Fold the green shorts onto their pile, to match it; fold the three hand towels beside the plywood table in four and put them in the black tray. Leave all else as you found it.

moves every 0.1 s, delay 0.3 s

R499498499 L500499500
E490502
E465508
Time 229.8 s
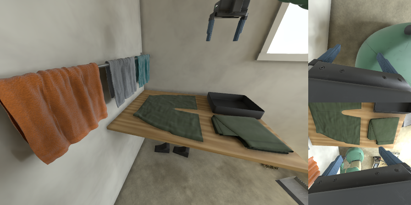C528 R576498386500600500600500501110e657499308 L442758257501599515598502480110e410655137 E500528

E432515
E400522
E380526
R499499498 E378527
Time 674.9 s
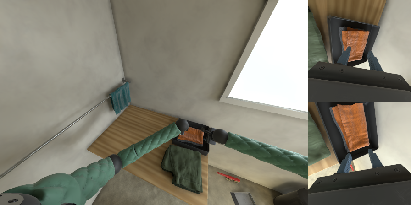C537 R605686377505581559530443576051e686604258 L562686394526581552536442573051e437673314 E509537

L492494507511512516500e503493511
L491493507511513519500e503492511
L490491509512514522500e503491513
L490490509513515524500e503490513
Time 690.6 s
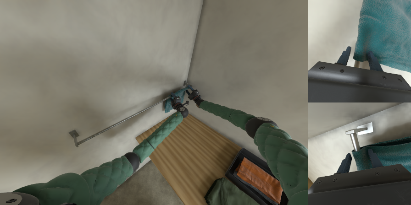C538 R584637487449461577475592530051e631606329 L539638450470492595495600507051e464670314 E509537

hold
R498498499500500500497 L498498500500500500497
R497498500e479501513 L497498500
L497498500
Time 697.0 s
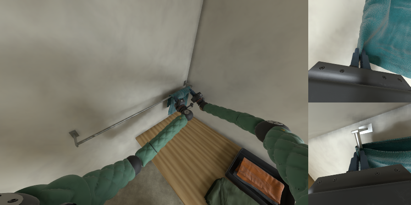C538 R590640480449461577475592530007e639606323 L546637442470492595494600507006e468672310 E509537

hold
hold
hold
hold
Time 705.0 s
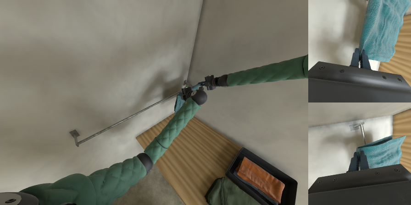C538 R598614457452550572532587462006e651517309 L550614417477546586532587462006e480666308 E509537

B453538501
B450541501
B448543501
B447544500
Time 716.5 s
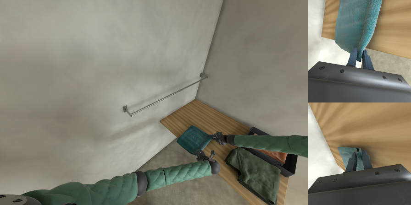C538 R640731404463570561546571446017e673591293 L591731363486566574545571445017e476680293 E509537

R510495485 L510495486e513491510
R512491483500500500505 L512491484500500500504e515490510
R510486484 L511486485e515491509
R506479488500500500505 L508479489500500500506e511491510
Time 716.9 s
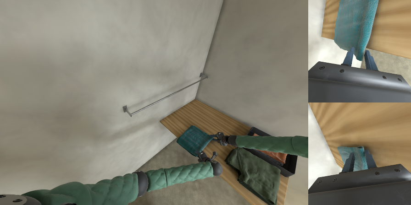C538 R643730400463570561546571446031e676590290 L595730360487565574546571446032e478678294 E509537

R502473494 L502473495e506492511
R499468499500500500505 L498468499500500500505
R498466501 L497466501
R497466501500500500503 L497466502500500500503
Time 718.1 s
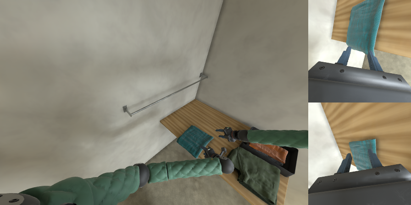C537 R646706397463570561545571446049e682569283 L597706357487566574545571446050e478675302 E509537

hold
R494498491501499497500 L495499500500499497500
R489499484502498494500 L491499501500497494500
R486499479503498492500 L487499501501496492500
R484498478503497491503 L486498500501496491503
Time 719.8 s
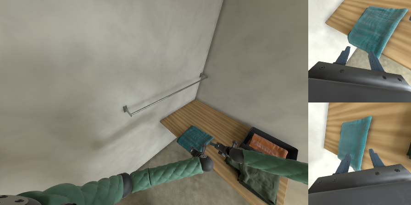C537 R623708366487571569583545468055e691590250 L578707360502565576584540464056e455684293 E509537

R478503478506494483500 L483502505502492484500
R479502480506494483500 L484502506501493484504e485505489
R480503481506494483500e494514510 L484503508501492483500e486504490
R483503483506495483500 L485504508501492483505e488504488
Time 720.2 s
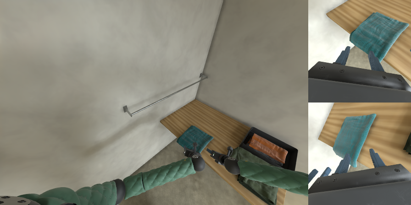C537 R614710355498566575595524481058e690596249 L570709363509562578596517476056e445688284 E509537

R484503486503495482500 L487504508499494483500e489503488
R486504487500496482504 L489504507496496483500e488503491
R485505489498496481500 L490506507494498482500e487502493
R485508489496497481506 L490508508493499483503e486501495
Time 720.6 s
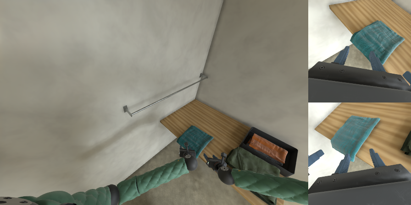C537 R607711348508559580600501490058e688602253 L564711367515559579599493486061e438690278 E509537

R485508491495497481500 L489509508493499483500e486500495
R485509492495498482500 L491508507493499483500e487500496
R485510493496498482500 L491510507492500482500
R484511494496498482503 L492511507493500483503
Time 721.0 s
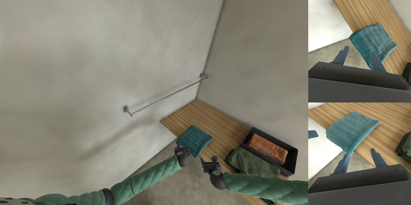C537 R602714344518559579597476495064e685607259 L561714370527561575595470490064e432691275 E509537

R485512496495498482500 L492511506493500483500
R485512497495498482500e479520528 L492512506493499484500
R485512499496497482500e477519528 L492513506493499484500
R485512500496497483500e475520527 L493513506493500484503
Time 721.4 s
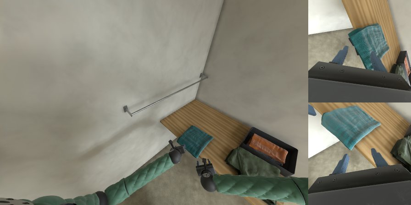C537 R595720341532557576586449502067e676618270 L558720373544559568582443497067e425691271 E509537

R485512501496498484500 L493512506493500485500
R486513502496498484504 L493512506494500486500
R487513503496498485500 L494512505494500486500
R488512503496498486505 L495512505494499486500
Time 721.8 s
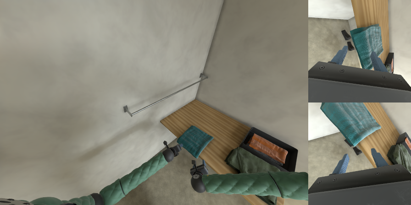C537 R590726341543551574570429508067e667626281 L555726376556554562567426504070e420690270 E509537

R489511504497498486500e476514521 L495511505494499487500
R490511505497499487500e476513521 L495511504495500488503
R490511506497499488500 L494511504495500488500
R490511506497498488500 L495511504495500489500
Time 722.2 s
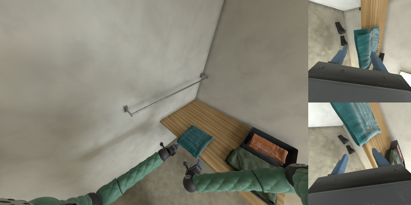C537 R585731343551546573554417514072e659632286 L553731378565548559552415511070e418690270 E509537

R491509506497498489500 L496509503496500490500
R493508506497499490503 L497508503496499491500
R493508505498499491500 L497507502496499492500
R494506504498499492500 L498506501497500493503
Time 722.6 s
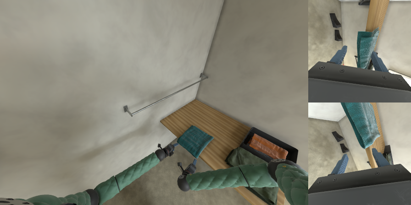C537 R581736346557538573537409519072e648638295 L552736380573540556536408518073e414688274 E509537

R496503503 L498503500
L498500500500500498500
hold
hold
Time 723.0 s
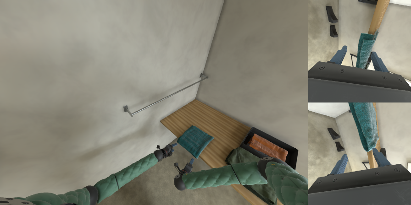C537 R579740348560534573526406522075e643641298 L551740381576535555527406522076e412687277 E509537

hold
hold
hold
hold
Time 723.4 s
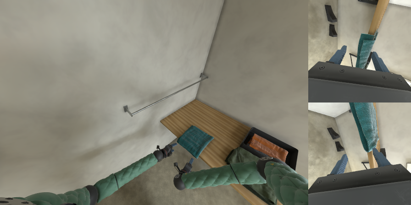C537 R579740348560534573526406522075e643641298 L551739381576534555526406522076e412687277 E509537

R500499500
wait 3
R509499508e502493505 L513500507
R519499517500500500503 L526502515500500500503
R524499522 L531501519
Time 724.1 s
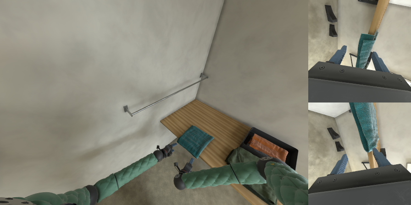C537 R579740348560534573527406522075e643641298 L551739381576534555526406522076e412687277 E509537

R523499520 L527502518
R523497519e508489503 L525499519
R522497517e507489503 L523497518500500500497
R519497516e505491502 L519497515
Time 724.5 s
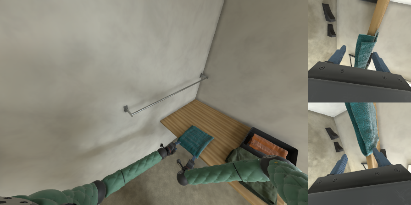C537 R588740356560534572527406522078e646637298 L562741389576534555526406522079e424686285 E509537

R514497512500500500483e504494501 L513496511
R505495504e502497502 L505493503500500500486
R498492497500500499467 L498489498500500500470
R494490495 L494488495
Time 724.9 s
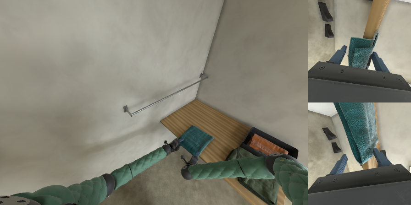C538 R596740363560534573527406522078e649633298 L570741396576534555526406522076e432685291 E509537

R494489495500500500490 L493488494500500500490
R494490496500500500490 L492489493500500500490
R496491497501500500490 L491491493500500500490
R498494498501500500490 L493495494500500500482
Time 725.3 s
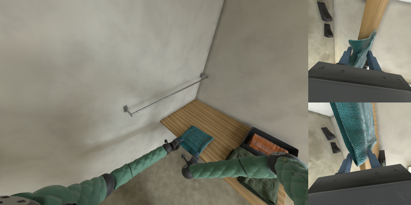C537 R595736362560534573526406522036e650631298 L569736395576535555527406522036e430685290 E509537

R499497499500500500490 L495497496500500499490e496496506
R498499499500500500490 L498499497500500499491
R498501499500500500492 L498500499500500500492
R498501499500500500492 L499501498500500500495
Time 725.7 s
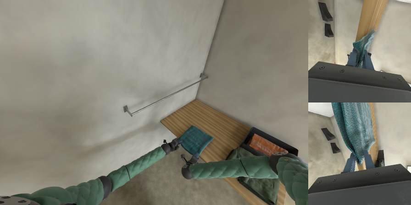C537 R595735362560534573526406522016e651631298 L566734392576535555526406522016e426686288 E509537

R499500499
L499499499
hold
hold
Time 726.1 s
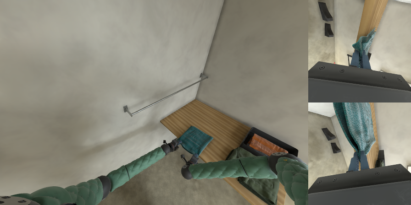C537 R594735361560534573527406522007e651631298 L566735392576534555526406522006e426686288 E509537

hold
R501491500499500501500 L501492501499500501500
R503484502498500502500 L504485504498500503500
R505478503497500504500e514481501 L506479506497500504500
R506475504496500504500 L507477506497500504500
R506473505496500504500 L507475506496500504500
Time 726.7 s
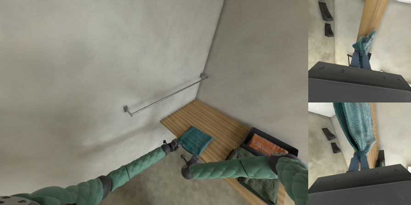C537 R594734361560534572527406522007e651631298 L566734392576535555527406523006e426685288 E509537

R508471505496500505500 L507471506496500504500
R509469506496498505500e520473494 L507469506496499505500e509492519
R510466507496497505500e520469494 L507468506495498505500e513493516
R511465508496496504500e522467492 L508464506495496505500e518495512
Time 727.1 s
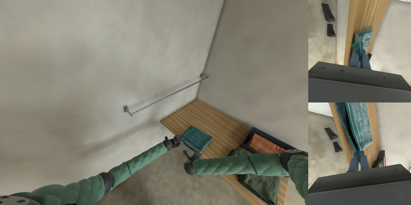C538 R597723364557543570533410528007e661620296 L570724396574543552533410528006e427683294 E509537

R512465509496495504500e522468489 L507464505495494505500e521497509
R514463511495494505500e523465486 L508462505495494506500
R515462511495494505500e522465484 L509460505495494506500
R514461511495494505500e521465483 L507459504495493505500
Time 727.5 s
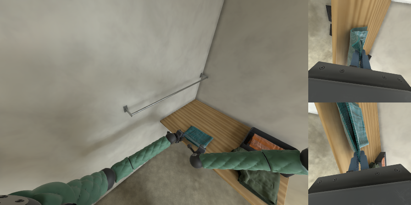C538 R602710367550551570538414535007e670606291 L573711398568551552538414535006e433682297 E509537

R513461511495494505500 L506458503494493505500
R510460510495494505500 L504458502494494506500
R508459508495494505500 L502457501495494506500
R506459506494493504500e513469483 L499458500494493505500e523489517
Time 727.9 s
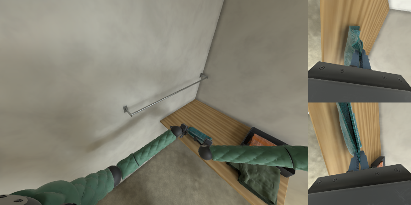C538 R607696372541559570540420544007e678594286 L576696401560559554540420544006e439681300 E509537

R504458506494493504500e512469485 L497457499493492504500e523488518
R502458506494493504500e509472486 L495458500493492504500e523487519
R501458506493493504500e507474488 L495459499493493504500
R500460506493494504500e506476490 L494460500494494504500
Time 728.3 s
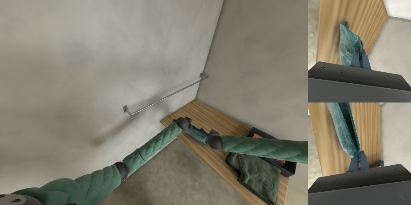C537 R612678376529568568541427555007e686578275 L577677402549569553541428556006e450677307 E509537

R499460507494494504500e504479492 L494460499494494504500
R497462507494494503500e503481495 L493463499494493504500
R496463507494494503500e502481497 L492464499494493504500e515490512
R495466506494494503500e501483499 L492466499494494503500e520485516
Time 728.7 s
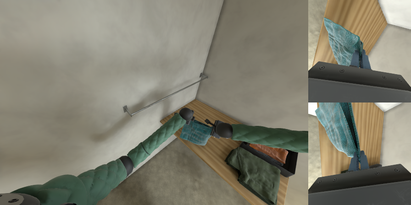C537 R612663379520575564539434565007e689569270 L576662402541575551539435565006e455674312 E509537

R495468505495495503500e500485500 L491468498494495504500e514490511
R495469505495495503500 L491469498495495503500e518484515
R495472504496496502500 L492473497495495503500e515486514
R495475503497496502500 L492476498496496503500
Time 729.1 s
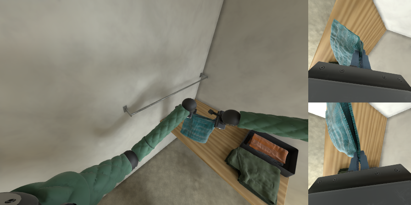C538 R611646382509581558536443574007e690559267 L572646401532582547535443574006e464667320 E509537

R495479502497497502500 L492480498497497502500
R496486501498498501500 L495487498498498501500
L497494498
hold
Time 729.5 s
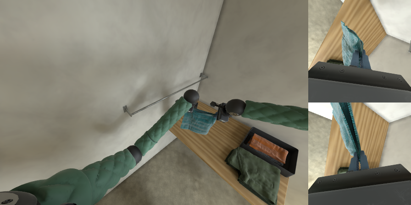C538 R609637384504584554533448579007e690556266 L570636401526586544533449579006e467663323 E509537

hold
hold
hold
hold
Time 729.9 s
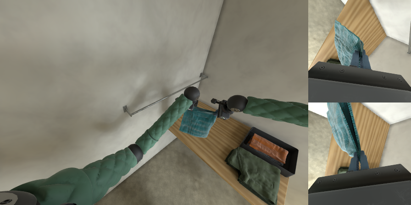C538 R609633385502585553532450580007e690555266 L569633400525587543532450580006e469662324 E509537

hold
hold
hold
hold
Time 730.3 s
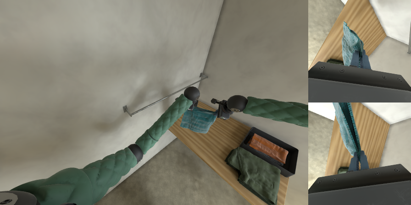C538 R609634385502585553532450580007e690555266 L569633400525587544533450580006e469662324 E509537

hold
hold
hold
hold
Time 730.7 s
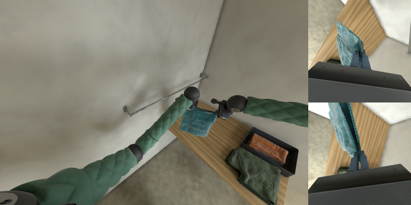C538 R609634385502585553532450580007e690555266 L569633400525587544533450580006e469662324 E509537

hold
hold
hold
hold
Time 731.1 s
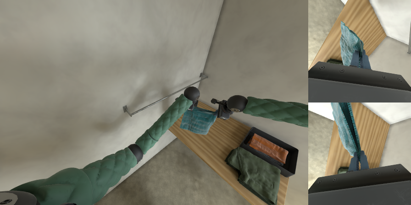C538 R609634385502585553532450580007e690555266 L569633400525587544533450580006e469662324 E509537

hold
hold
hold
hold
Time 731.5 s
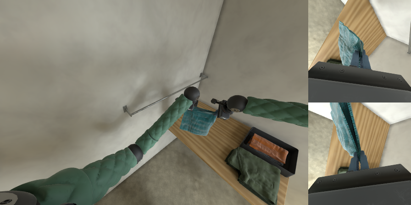C538 R609634385502585553532450580007e690555266 L569633400525586544533450580006e469662324 E509537

hold
B501498498
B505495495
B509492490
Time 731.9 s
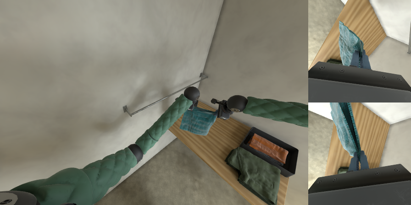C538 R609634385502585553532450580007e690555266 L569633400525586544533450580006e469662324 E509537

B512488486
B516484482
B519480478
B522477474
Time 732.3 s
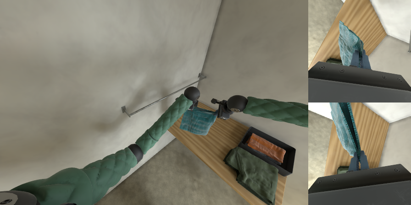C537 R609633385502585553532449580007e692555267 L570633401525586544532450580006e470662325 E509537

B525474471
B527472468
B528470466
B531468463
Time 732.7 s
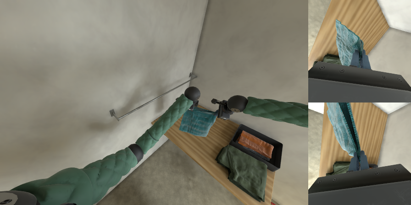C538 R610634385502585552532450580007e691555266 L570634401525587543532450580006e470662324 E509537

B531467463
B532466462
B533465462
B532466462
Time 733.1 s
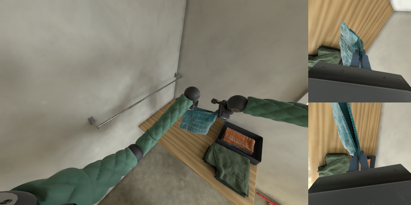C538 R609633385502585553532450580007e691555266 L569633400525586544532450581006e469662324 E509537

B532466461
B531468463
B529469465
B527471468
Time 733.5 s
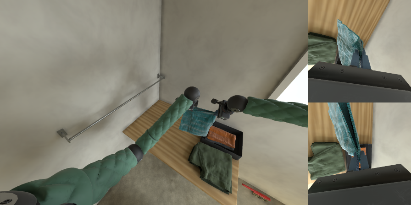C538 R609634384502585552532450580007e693555264 L569633400525587543532450581006e472662326 E509537

B526473470
B523477473
B520479476
B517482480
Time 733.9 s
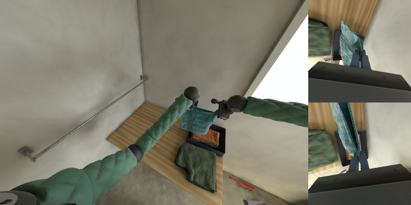C538 R608634384502585553532450580007e692554265 L568633400525587543532450581006e471662325 E509537

B513486485
B510490488
B506494493
hold
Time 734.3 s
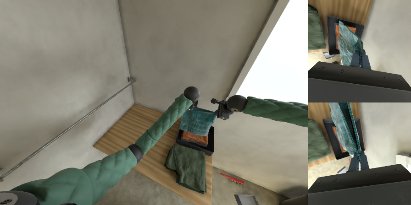C538 R608634384502585552532450580007e690554265 L568634400525587543532450581006e469662324 E509537

hold
hold
hold
hold
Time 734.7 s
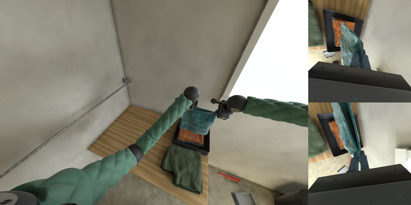C538 R608634384502585552532450580007e689554266 L568633400525587543532450581006e467662324 E509537

hold
hold
hold
hold
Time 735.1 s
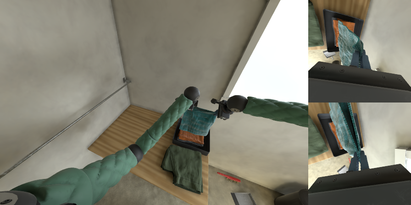C538 R609633385502585552532450580007e691555266 L569633400525587543532450581006e469662324 E509537

hold
hold
hold
R500499499
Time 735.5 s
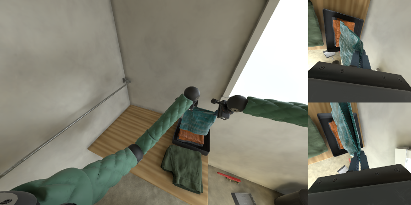C538 R608634384502585552532450580007e690555266 L569633400525587543532450581006e468662324 E509537

hold
hold
hold
hold
